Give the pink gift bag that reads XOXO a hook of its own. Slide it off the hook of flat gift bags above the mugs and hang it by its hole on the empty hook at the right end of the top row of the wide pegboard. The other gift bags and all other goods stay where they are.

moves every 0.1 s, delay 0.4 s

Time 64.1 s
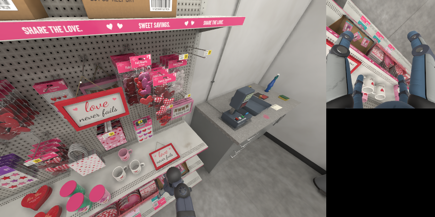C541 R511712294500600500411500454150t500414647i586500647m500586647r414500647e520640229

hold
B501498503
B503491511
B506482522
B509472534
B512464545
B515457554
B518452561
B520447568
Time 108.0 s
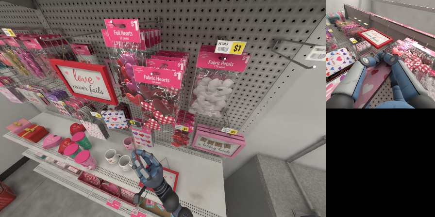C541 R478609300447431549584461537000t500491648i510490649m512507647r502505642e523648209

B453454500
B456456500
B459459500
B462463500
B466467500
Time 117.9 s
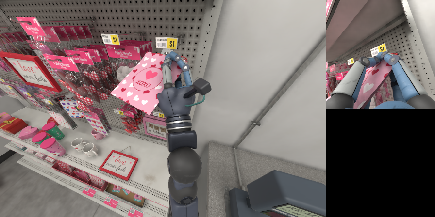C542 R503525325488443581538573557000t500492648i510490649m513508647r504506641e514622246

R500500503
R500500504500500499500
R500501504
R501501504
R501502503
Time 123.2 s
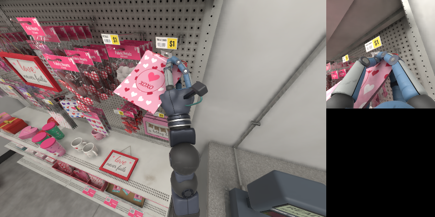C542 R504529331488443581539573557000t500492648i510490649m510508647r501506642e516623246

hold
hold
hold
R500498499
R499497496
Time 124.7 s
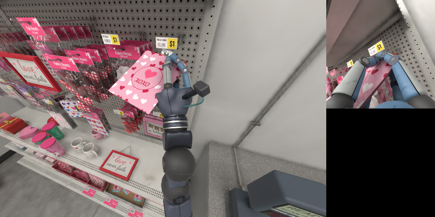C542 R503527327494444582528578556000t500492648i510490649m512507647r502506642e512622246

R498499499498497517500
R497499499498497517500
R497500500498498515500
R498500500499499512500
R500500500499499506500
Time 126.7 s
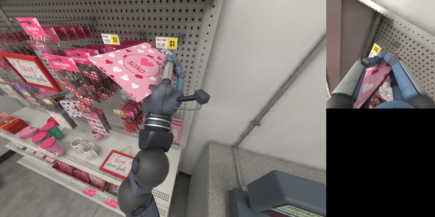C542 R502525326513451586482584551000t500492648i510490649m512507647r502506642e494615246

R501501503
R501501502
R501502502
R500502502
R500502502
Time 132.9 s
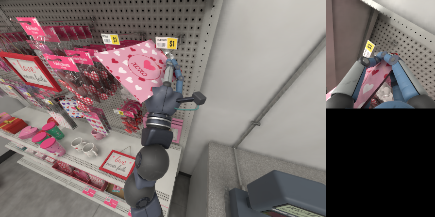C542 R502529329513451586481584551000t500492648i510490649m514507647r504506640e496617245

R501500504503501496500
R502500505503501495500
R503501506504502492500
R503501506506502489500
R503501506508503487500
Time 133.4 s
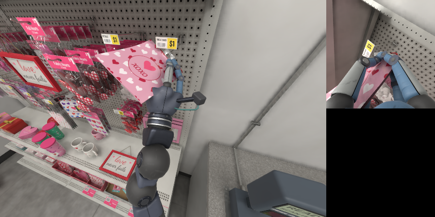C542 R502529330513449585484584552000t500492648i510490649m514507647r505506640e497618245

R503501507509503485500
R503501507509503484500
R503501507509504483500
R502500507509504483500
R503499507509504484500
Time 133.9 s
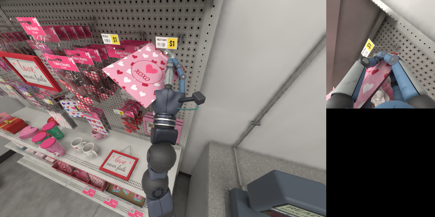C542 R503530332507440579499580560000t500492648i510490649m514507647r505506640e505621244

R503499507509503484500
R502499506509503483500
R502499506509504483500
R501499506509504484500
R501499505508503486500
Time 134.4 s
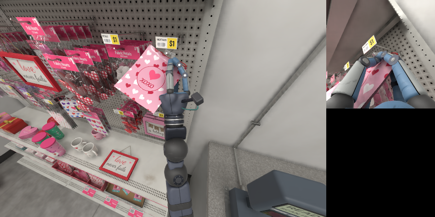C542 R505531335493427568526565572000t500492648i510490649m514507646r505506640e515623245

R500499504506502488500
R499500503503501492500
R498499502
R497499501500499499500
hold
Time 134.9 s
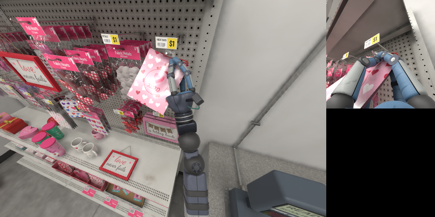C542 R507531337477421557546542578000t500492648i510490649m514507646r505506640e525620248

hold
hold
hold
hold
hold
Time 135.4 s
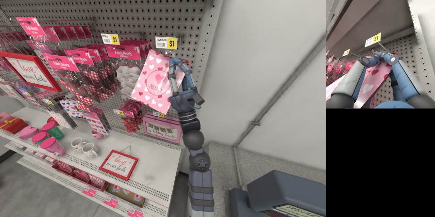C542 R507531337472421555549537579000t500492648i510490649m514507646r505506640e527619249

hold
hold
hold
hold
hold
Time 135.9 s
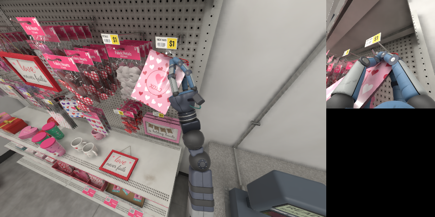C542 R507531337472421555549537579000t500492648i510490649m514507646r505506640e527619249

hold
R497499501
hold
hold
Ri474508485m488478488r507497496
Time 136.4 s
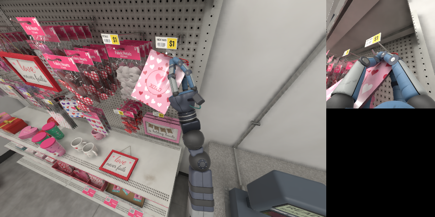C542 R507531337472421555550537579000t500492648i510490649m514507646r505506640e527619249

Rt500512492i478508487m488482490r503497498
Rt500500496i492508493m488495496r489497503
Rt500488499i508508497m488511500r475494506
Rt500485499i513508498m488517501r472497507
Rt500485500i514508499m491519501r472496506
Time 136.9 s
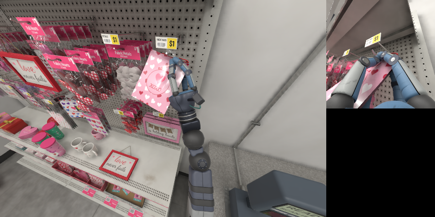C542 R507531337472421555550537579000t500492648i510490649m515507646r505506640e527619249

Rt500493500i511506501m495511501r484497503
Rt500498500i504504501m497504501r495498501
Rt500501500r502499500
R502500498i499500500
R504501496
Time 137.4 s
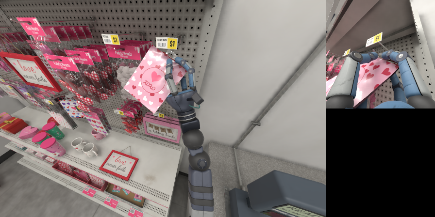C542 R506531337472421555549537579027t500477646i521497646m503520646r479502646e527619249

R507504492
R511505488
R515506484
R518507481
R520508476
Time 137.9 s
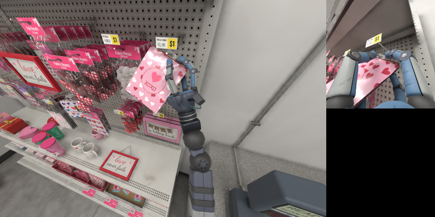C542 R507531337472421555549537579033t500476646i525500646m500524647r475500647e528620249

R520507472
R518507467
R516507462
R510507457
R502506453
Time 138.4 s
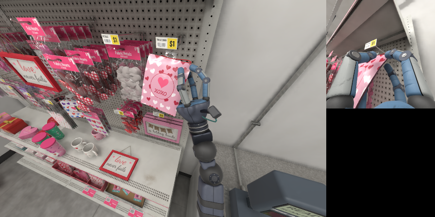C542 R515534327472421555549537579033t500476646i525500646m500524647r476500647e532626242

R496505457
R495504467
R497502481
R499501492
hold
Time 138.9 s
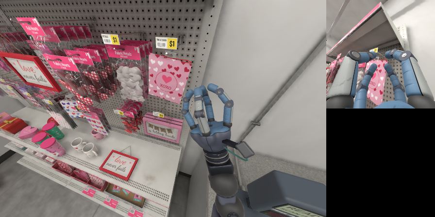C542 R522538306472421555549537579033t500476646i525500646m500524647r476500647e536636227

hold
hold
hold
hold
hold
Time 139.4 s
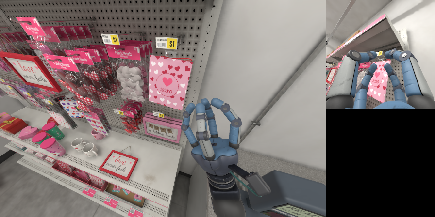C542 R521539296472421555549537579033t500476646i525500646m500524647r476500647e534640220

hold
hold
hold
hold
hold
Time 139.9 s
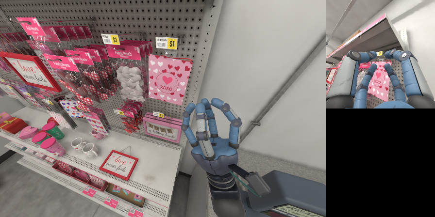C542 R521539296472421555549537579033t500476646i525500646m500524647r476500647e534640221

hold
hold
hold
hold
hold
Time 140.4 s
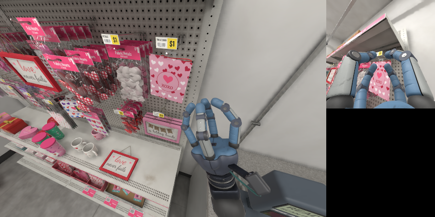C542 R521539296472421555549537579033t500476646i525500646m500524647r476500647e534640221

hold
hold
hold
hold
hold
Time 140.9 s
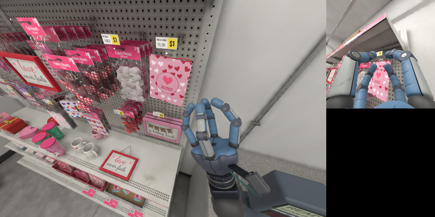C542 R521539296472421555549537579033t500476646i525500646m500524647r476500647e534640221

hold
hold
hold
hold
hold
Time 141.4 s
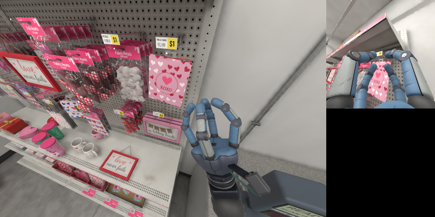C542 R521539296472421555549537579033t500476646i525500646m500524647r476500647e534640221

hold
hold
hold
hold
hold
